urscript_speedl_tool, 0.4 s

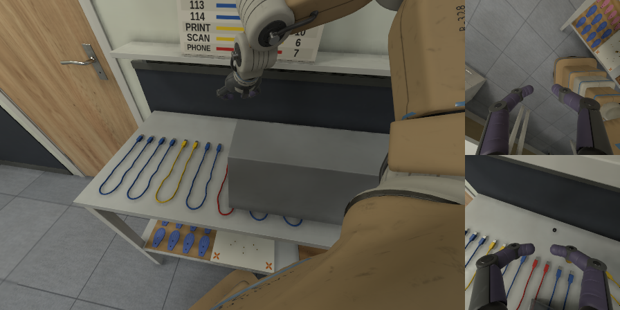R 16 276 522, -11 74 66, 99 0 17, 22, tips 0 -20 130, 0 19 131. L -500 258 -93, 0 100 0, 80 0 60, 30, tips 0 24 146, 0 -23 147. Base. Head -37 46. Camera 480, 0 72 69, 100 0 0

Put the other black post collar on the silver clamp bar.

speedl(in_tool([0.000, 0.001, -0.001, 0.00, 0.00, 0.00]), a=5) # right
rq_move(211) # right
set_thumb([0.000, 0.000, 0.000]) # right
set_index([0.000, 0.000, 0.000]) # right
speedl(in_tool([-0.001, 0.000, 0.000, 0.00, 0.00, 0.00]), a=5) # left
rq_move(194) # left
set_thumb([0.000, 0.000, 0.000]) # left
set_index([0.000, 0.000, 0.000]) # left
set_base([0.043, 0.049, 0.033])
set_head([0.00, 0.00])
